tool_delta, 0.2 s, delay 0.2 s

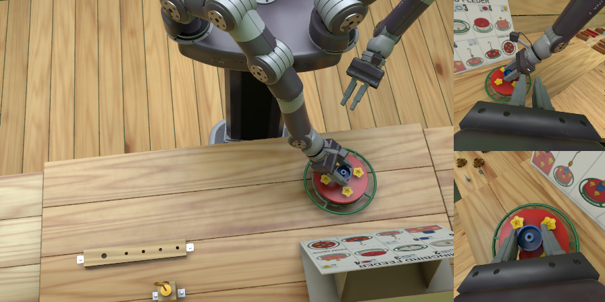R 323 1508 613, 65 73 -22, -33 0 -94, 47. L 323 1362 766, -48 45 -76, -84 1 54, 18. Base. Camera 1589, -2 91 41, 100 2 0

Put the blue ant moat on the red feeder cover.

R500498505501499500490 L500499500500500500500 B500500500
